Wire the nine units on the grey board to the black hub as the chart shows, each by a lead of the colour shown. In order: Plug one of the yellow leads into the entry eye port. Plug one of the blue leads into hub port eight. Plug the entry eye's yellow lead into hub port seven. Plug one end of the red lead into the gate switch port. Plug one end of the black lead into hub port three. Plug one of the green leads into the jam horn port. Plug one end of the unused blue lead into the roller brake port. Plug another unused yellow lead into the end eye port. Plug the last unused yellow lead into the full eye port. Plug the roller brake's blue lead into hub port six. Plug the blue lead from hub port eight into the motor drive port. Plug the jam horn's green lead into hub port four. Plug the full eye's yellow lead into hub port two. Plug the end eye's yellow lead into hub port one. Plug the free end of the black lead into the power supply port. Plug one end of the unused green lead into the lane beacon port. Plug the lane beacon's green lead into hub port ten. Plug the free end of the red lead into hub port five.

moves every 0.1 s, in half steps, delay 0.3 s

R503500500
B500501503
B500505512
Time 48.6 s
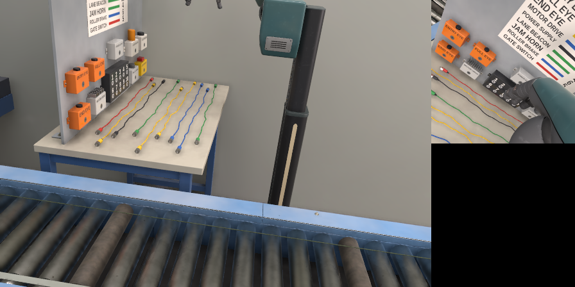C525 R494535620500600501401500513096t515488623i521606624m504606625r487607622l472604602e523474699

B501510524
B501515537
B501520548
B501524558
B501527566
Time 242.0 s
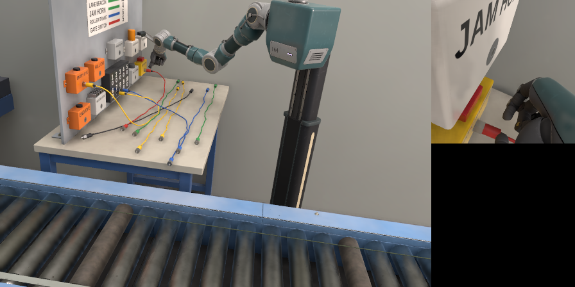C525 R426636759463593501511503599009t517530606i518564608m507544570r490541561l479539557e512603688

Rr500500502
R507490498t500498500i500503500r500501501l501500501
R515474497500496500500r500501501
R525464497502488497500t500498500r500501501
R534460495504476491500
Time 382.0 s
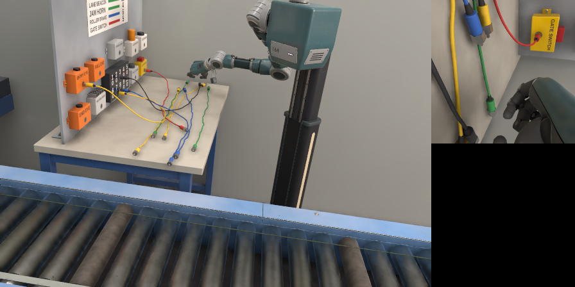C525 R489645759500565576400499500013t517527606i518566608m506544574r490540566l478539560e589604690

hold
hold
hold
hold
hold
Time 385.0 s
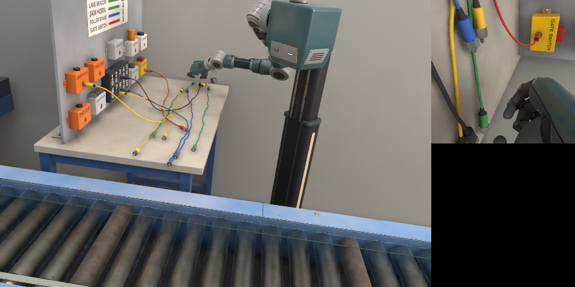C525 R489645759500565576400499500013t517527606i518566608m506544574r490540566l478539560e589604690

hold
hold
hold
hold
hold
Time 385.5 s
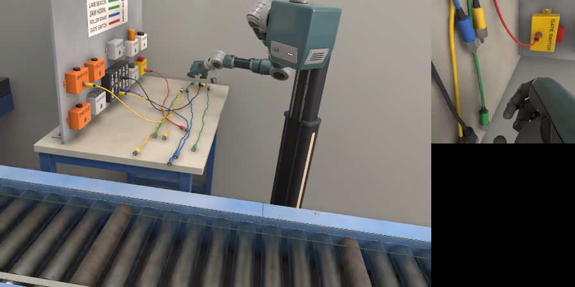C525 R489645759500565576400499500013t517527606i518566608m506544574r490540566l478539560e589604690

hold
hold
hold
hold
hold
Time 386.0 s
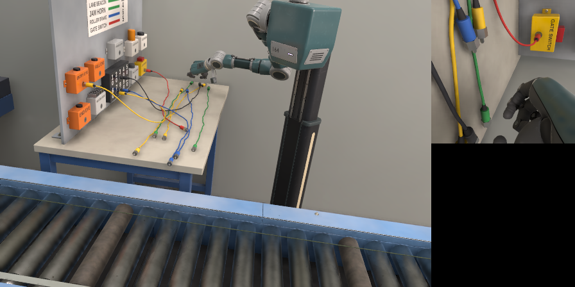C525 R489645759500565576400499500013t517527606i518566608m506544574r490540566l478539560e589604690

hold
hold
hold
hold
hold
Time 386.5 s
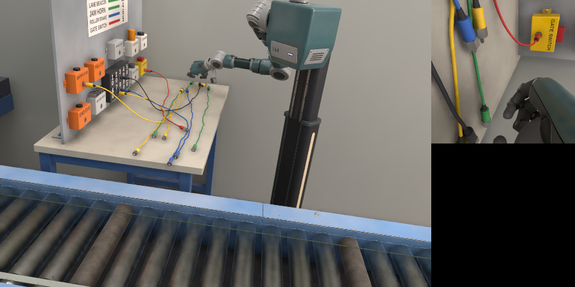C525 R489645759500565576400499500013t517527606i518566608m506544574r490540566l478539560e589604690

hold
hold
hold
hold
hold
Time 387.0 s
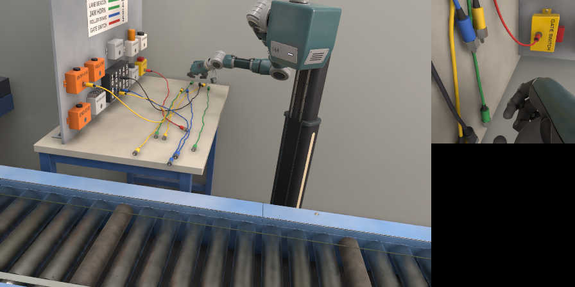C525 R489645759500565576400499500013t517527606i518566608m506544574r490540566l478539560e589604690

hold
hold
hold
hold
hold
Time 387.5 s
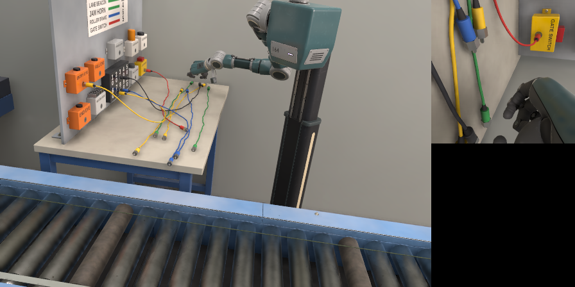C525 R489645759500565576400499500013t517527606i518566608m506544574r490540566l478539560e589604690

hold
hold
hold
hold
hold
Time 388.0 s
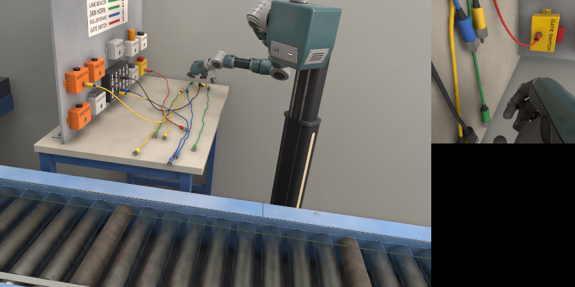C525 R489645759500565576400499500013t517527606i518566608m506544574r490540566l478539560e589604690

hold
hold
hold
R493496500501506498500
R483494502503514500500
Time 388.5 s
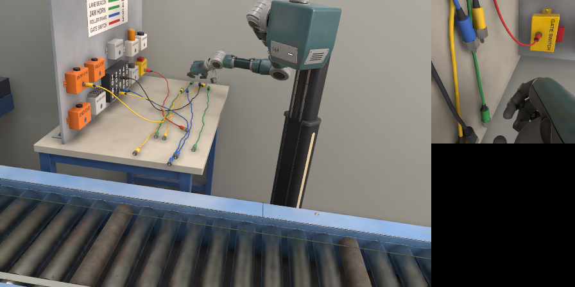C525 R489645759500565576400499500013t517527606i518566608m506544574r490540566l478539560e589604690

R464492508503522502500
R453492512503528502500
R461498515500526500500
R478506516498518499500
R493506510498508499500
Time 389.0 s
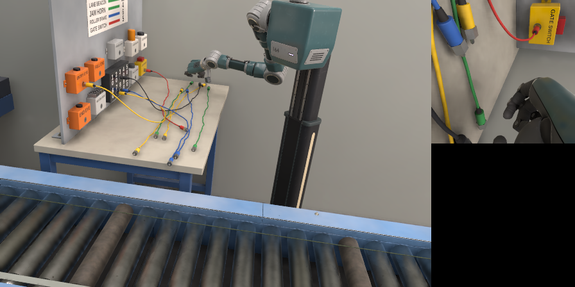C525 R484644761510565576401498514013t517527606i518566608m506544574r490540566l478539560e578612687

hold
hold
hold
hold
R501500498
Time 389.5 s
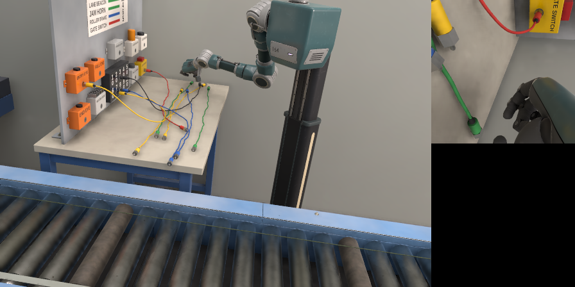C525 R481645763516565574402499522013t517527606i518566608m506544574r490540566l478539560e571615686

hold
R502500497
hold
hold
hold
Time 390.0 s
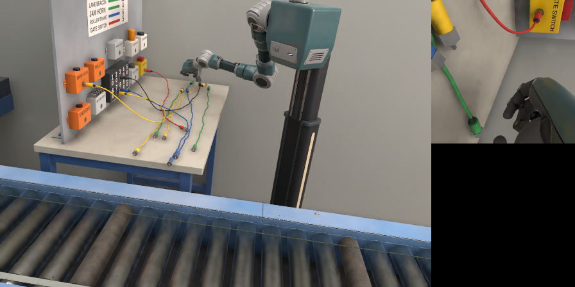C525 R481645763516565574402499522013t517527606i518566608m506544574r490540566l478539560e571615686

hold
hold
R496526515500498500500
R494550528500496500500
R495552524
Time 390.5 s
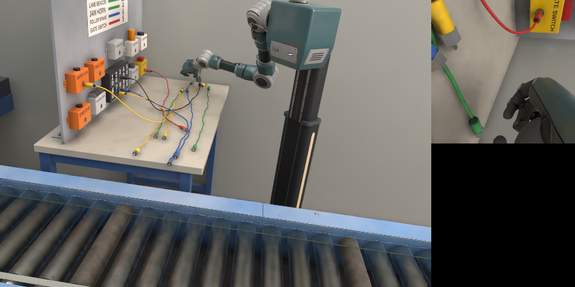C525 R481645763516565574402499522013t517527606i518566608m506544574r490540566l478539560e571615686

R494536508
R494522498
R492514497
R494508498
R497504498
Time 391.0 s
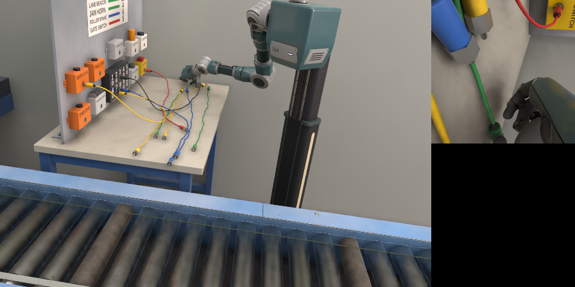C525 R480655768515566574402499520013t517527606i518566608m506544574r490540566l478539560e568615686

R501502498
hold
hold
hold
R503498500t500503500i500497500
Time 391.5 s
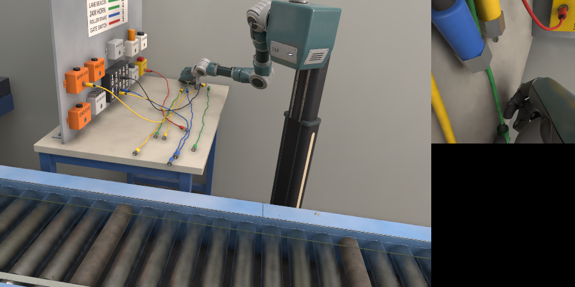C525 R479657768515565574402499520013t517527606i518566608m506544574r490540566l478539560e567616686

Rt500505500i500495500
R503496500i500495500
Ri501495500
Ri501495500
Rt501502500i501494500
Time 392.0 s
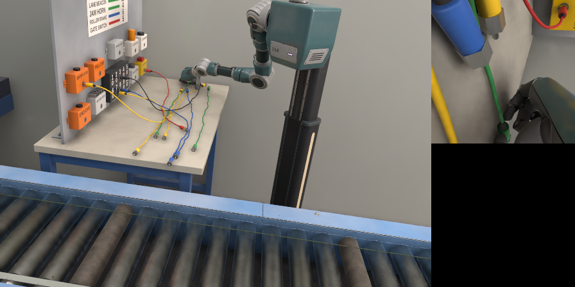C525 R479657768515565574402499520007t517531607i518562608m506543574r490540566l478539560e567615686

Rt500498499i500499499
Rt501503498i501496497m500500499r500500499l500500499
Rt501508496i501492495m500500497r500500497l501500497
Rt501512495i502489494
Rt501510496i502491496m500500497r500500497l501501497
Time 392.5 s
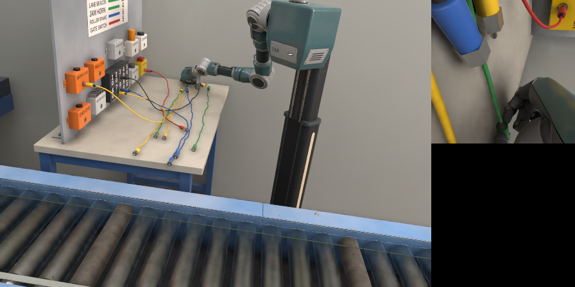C525 R479656768515565574402499520005t517531606i519558608m506543574r490540566l478539560e567615687

Rt499496502i499503502m500500503r500500503l500500502
Rt499501500i499498500m500500502r500500502l500500502
Rt499506498i499494498m500500498r500501499l500500499
Rt500506498i500495498m500500498r500500498l500500498
R498500499t500499500i500503500r500500499l500500499
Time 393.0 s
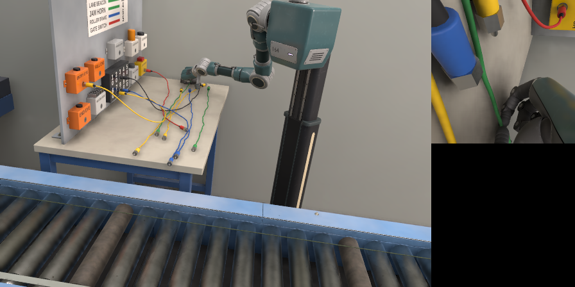C525 R479656768515565574402499520000t518536605i520553606m506543573r490540565l479539558e567615687

Rt500492502i499511501m500500502r500500502l500500502
Rt499490502i498514502m500500502r500500502l501499502
Rt499491501i498511501m500500502r500500502l500500502
R500498497m500500502r500500502
R500496497r500500501l500500501
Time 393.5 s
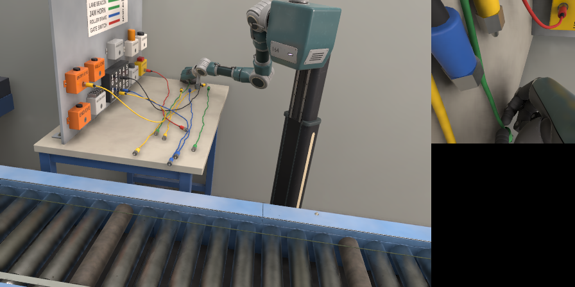C525 R479657768515565574402499520006t518532606i518562607m506543572r490540564l479539558e567615687

R500492497
R500486497
R500480497
R501482498
R501488498
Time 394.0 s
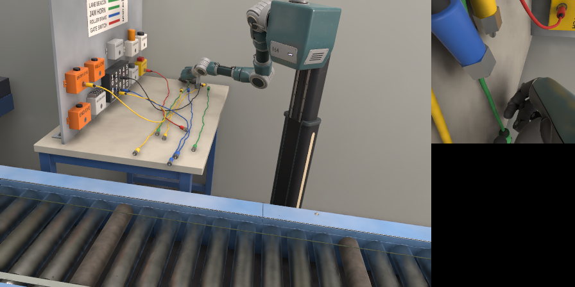C525 R479655768515565574402499520013t517527606i517567607m506543574r490540566l478539560e567615687

hold
hold
R500500497
hold
hold
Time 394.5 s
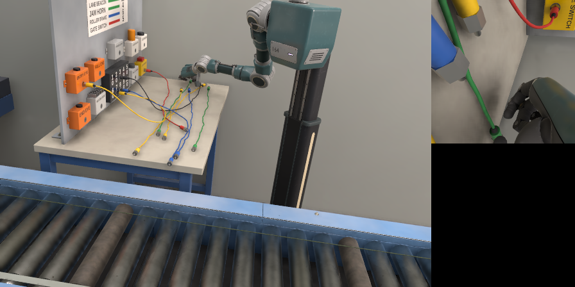C525 R479653768515565574402499520013t517527606i517567607m506543574r490540566l478539560e568615688

hold
hold
hold
hold
hold
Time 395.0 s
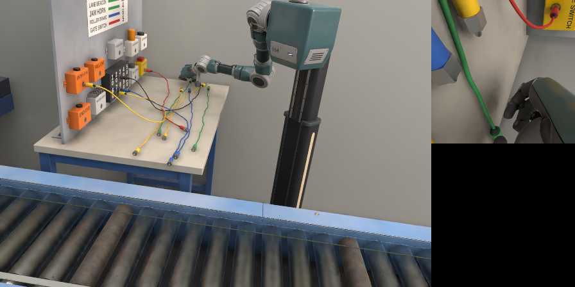C525 R479653768515565574402499520013t517527606i517567607m506543574r490540566l478539560e568615688

hold
hold
hold
hold
R503508522501492498500
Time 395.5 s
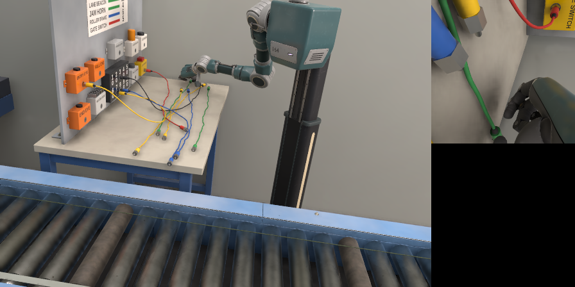C525 R479653768515565574402499520013t517527606i517567607m506543574r490540566l478539560e568615688

R504516544501486498500
R504518538500490500500
R500514513
R500506497500498500500
hold
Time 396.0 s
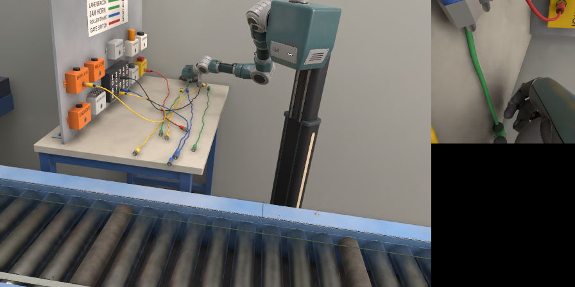C525 R479656775511565575401500514013t517527606i517567607m506543574r490540566l478539560e568611693

hold
hold
hold
hold
hold
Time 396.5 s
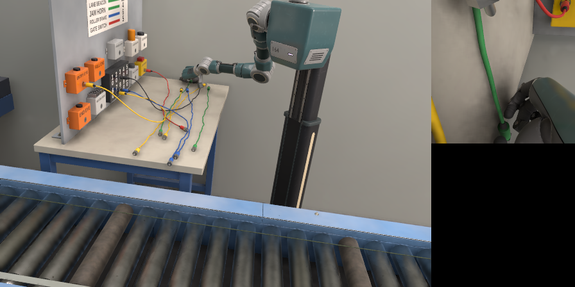C525 R479657775510565575401500513013t517527606i517567607m506543574r490540566l478539560e568611693

hold
hold
Ri500499501
hold
hold
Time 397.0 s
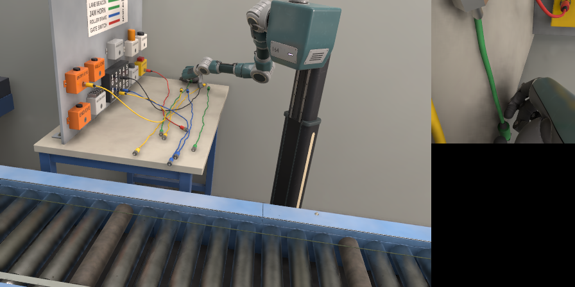C525 R479657775510565575401500513013t517527606i517567607m506543574r490540566l478539560e568611693

Rt501503500i501496500
R502498497t501505500i501494500
hold
Rt500503500i500495500
Rt500502500i501495500
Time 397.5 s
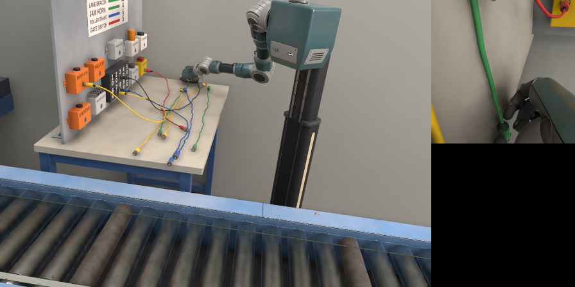C525 R479657774510565575401500513009t517529606i518563608m506543574r490540566l478539560e568611693

Rt500502500i501495500
Rt500500499i500497498
R501500498t501505497i501494496m500500497r500500497l500500498
Rt501509495i502492494l501500497
Rt501505497i501496497m500500497r500500497
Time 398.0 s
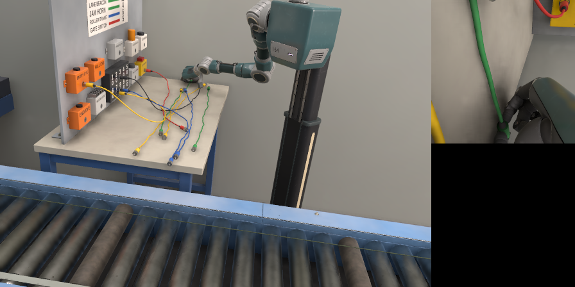C525 R479657774510565575401500513004t518532607i518558609m506543574r490540566l478539560e568610693

Rt500502498i500496498m500500497r500500497l501501497
Rm500500497r500500497
Rm500500497r500500497l501500498
Rm500500497r500500497l500500498
hold
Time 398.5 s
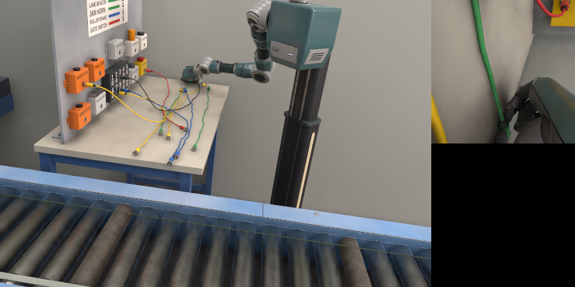C525 R480657775510565575401500513003t518533606i518559608m507543569r490540561l479540555e569610693

R498490496t500505498i502492496m500500497r500501498l500501498
R495472496t501510495i503488493m500501498
R489446494501498496500t501512494i503486492m500501498
R483418489502492481500t501514493i502484491m500501498r499501499l500501499
R475398486503486470500
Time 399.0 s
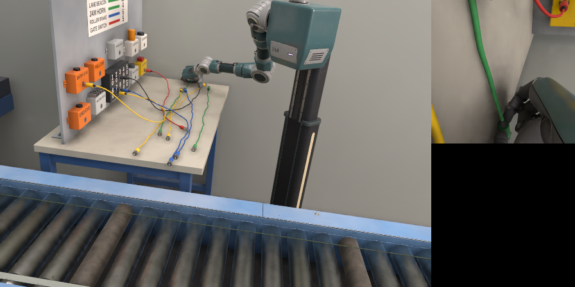C525 R479655774510565575401500513003t518533606i520559608m507544565r490541558l479540553e569610694

R468390483503480467500t501516491i504483490r499501499
R463394482500478470500t501519488i504480487r500501499e473426568
R460396480499474472500t502522485i505478484l500500499e464446548
R461402478498472476500t502523485r500501499e459466531
R464408478497468480500t501519489i504481487m500501498r500501498l500501499e459476521
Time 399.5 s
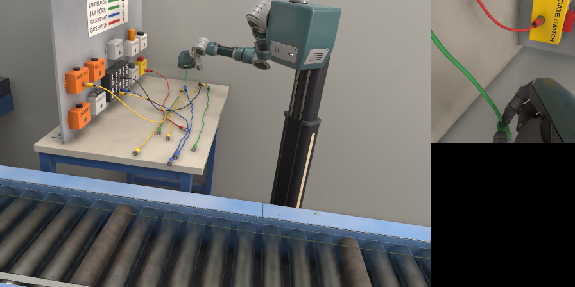C525 R473630772514561578402522500003t519533607i518558608m507545563r490542557l478541552e568594709

R469418479496466482500t500515491i503484490e459486514
R471426478497464485500m500500499r500501499e463486512
R473436479496462489500e464494508
R475442481496462492500m500500501e468490509
R477450480498462493500e474482511
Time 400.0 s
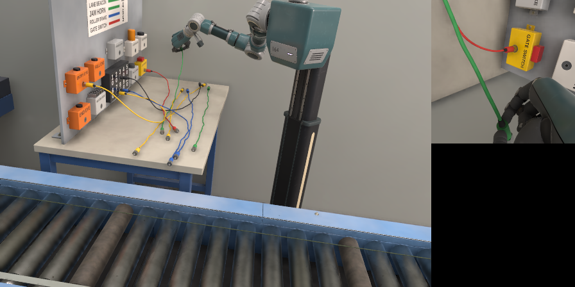C525 R464608767502561579412539472004t519533607i518558609m507546561r490543555l478542550e558588715

R476456479499462494500
R475466476498462496500r500500501
R471476475497462498500
R469486474498460499500
R467498475498460499500t500514492
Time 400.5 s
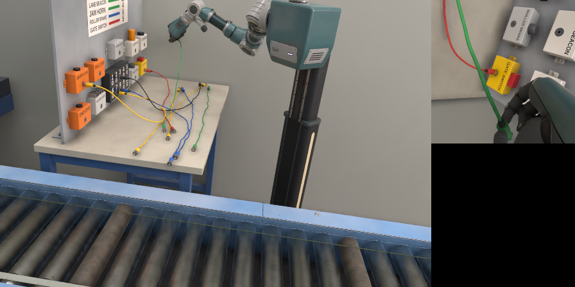C525 R456595761478563575429543444004t519533606i518558609m507545562r490543555l478542550e553584717

R467504477500462500500t501516491i504483489l500499500
R466508482500462500500t500514492i503484490
R465512486501460498500
R463510489503460500500t501514492
R463510492502462501500
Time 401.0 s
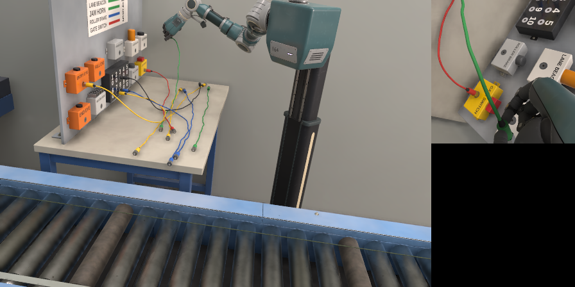C525 R447595756455563563453543423003t518534606i518558609m507545562r490543556l478542551e548581718

R464510495503462502500
R463510499503460502500
R459510501504462501500
R459508501504470501500
R467506500
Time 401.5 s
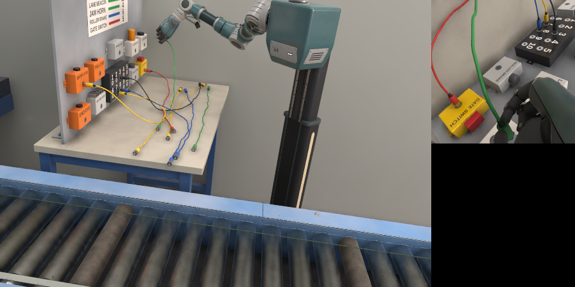C525 R436598754435561545482545412003t518534606i519558609m507545562r490543556l478542551e539578719

R477504500
R486502499500500500500
R491500498
hold
hold
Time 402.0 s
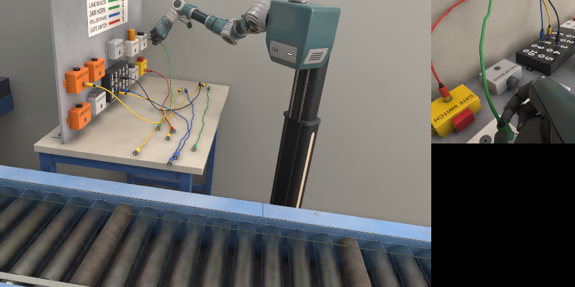C525 R428600755429560537494546412003t518534606i519558609m507545562r490543556l478542551e530574718

hold
hold
hold
hold
R502498497
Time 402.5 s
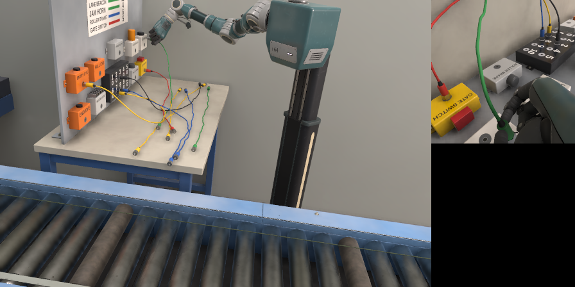C525 R427600755429560537494546412003t518534606i519558609m507545562r490543556l478542551e529573718

hold
hold
hold
hold
hold
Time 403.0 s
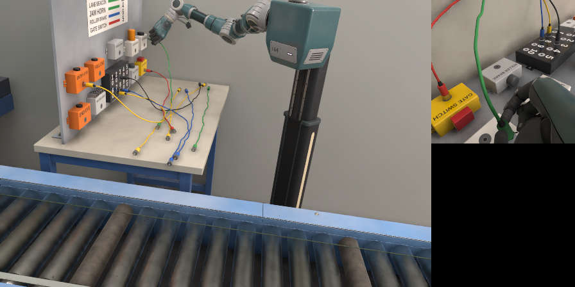C525 R427600755429560537494546412003t518534606i519558609m507545562r490543556l478542551e529573718

hold
hold
hold
hold
hold
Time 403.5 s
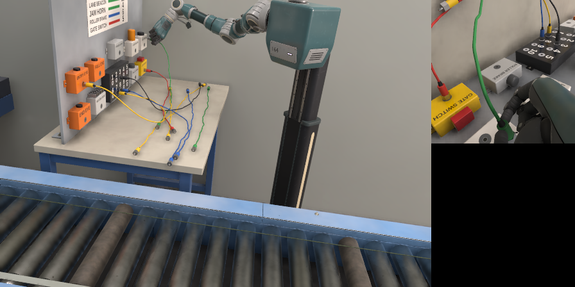C525 R427600755429560537494546412003t518534606i519558609m507545562r490543556l478542551e529573718

hold
hold
hold
hold
R499510502500506490500
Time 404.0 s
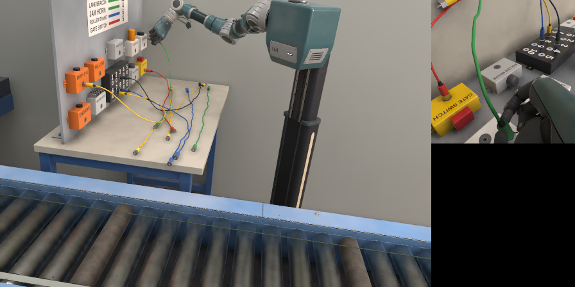C525 R427600755429560537494546412003t518534606i519558609m507545562r490543556l478542551e529573718

R497520508499510482500
R492524511500514477500
R493526512498514476500
R494524511498514476500t502515492i503483488
R496522509499514479500t502513493i503484489
